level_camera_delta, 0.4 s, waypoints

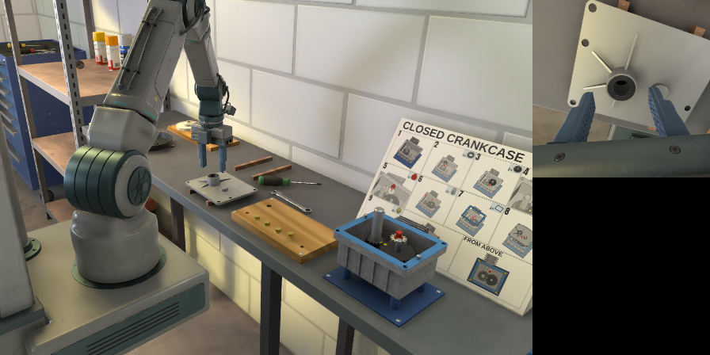R -145 501 1220, 0 100 0, 88 0 -47, 55. Base. Camera 582, 1 40 92, 100 -2 0

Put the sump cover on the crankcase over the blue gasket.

R500535501500500501500 B500500500
